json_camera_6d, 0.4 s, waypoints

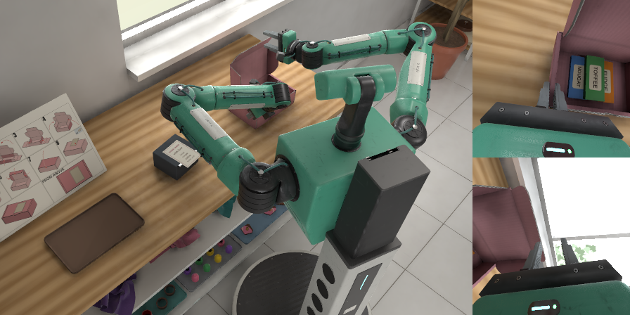R 114 -431 1743, -69 -41 59, -9 -76 -64, 40. L 58 -164 1829, -44 24 86, 71 -50 50, 9. Base. Camera 1293, 5 -67 -74
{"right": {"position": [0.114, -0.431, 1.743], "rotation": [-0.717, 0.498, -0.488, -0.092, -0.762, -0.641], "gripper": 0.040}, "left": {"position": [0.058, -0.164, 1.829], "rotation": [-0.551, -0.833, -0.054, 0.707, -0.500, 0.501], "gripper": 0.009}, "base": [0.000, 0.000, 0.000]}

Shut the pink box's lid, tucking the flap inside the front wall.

{"right": {"position": [0.104, -0.440, 1.750], "rotation": [-0.718, 0.497, -0.488, -0.093, -0.762, -0.641], "gripper": 0.040}, "left": {"position": [0.058, -0.164, 1.828], "rotation": [-0.546, -0.836, -0.059, 0.708, -0.498, 0.501], "gripper": 0.000}, "base": [0.000, 0.000, 0.000]}
